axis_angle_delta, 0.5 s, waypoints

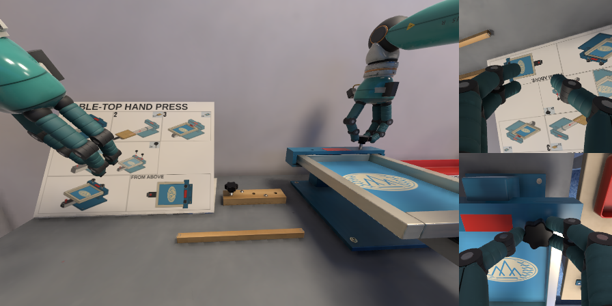R 600 -396 994, 1 1 -100, 5 -100 -1, 24, tips 0 -21 144, 12 20 146, -12 21 147. L 432 193 996, 45 -11 -88, 36 93 7, 34, tips 0 26 145, 12 -25 146, -12 -25 146. Base. Camera 202 -5 1072, 96 -5 -29, -5 -100 0

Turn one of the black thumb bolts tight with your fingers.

right position: 0.0 -0.1 0.1; rotation: 0.01 0.01 -1.00 68.5; gripper: 1.0; thumb: 0.0 2.8 -1.4; index: 0.0 -2.4 -1.0; middle: 0.0 -2.7 -1.1
left position: 0.0 0.0 0.0; gripper: 3.4; thumb: 0.0 -0.1 0.0; index: 0.0 0.0 0.0; middle: 0.0 0.0 0.0
base: 0.0 0.0 0.0
